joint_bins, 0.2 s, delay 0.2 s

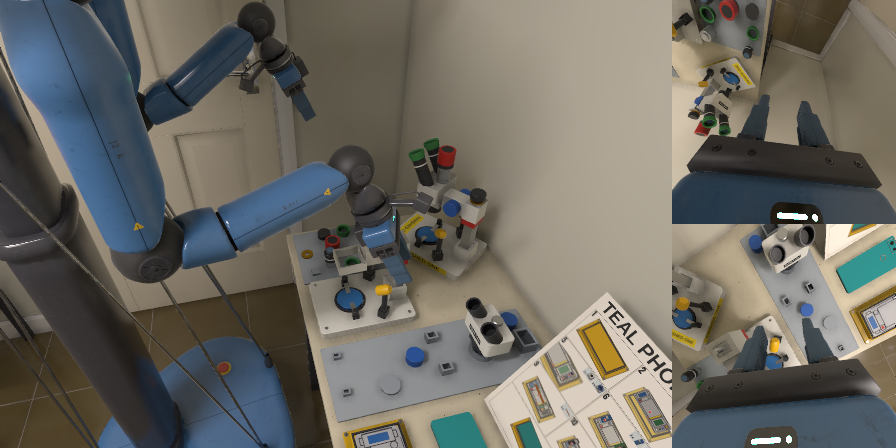R joints -7 -7 109 -16 -81 -146, 469 -227 204, 37 -23 -90, -46 -89 4, 50. L joints 0 -10 134 0 -100 0, 427 214 320, 40 0 -92, 1 100 0, 40. Torso joints 828. Base. Camera 160 -731 801, 26 72 -65, 94 -35 -1

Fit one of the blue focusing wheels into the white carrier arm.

136 122 126 124 142 132 136 128 128 128 128 128 128 109 128 128 128 128
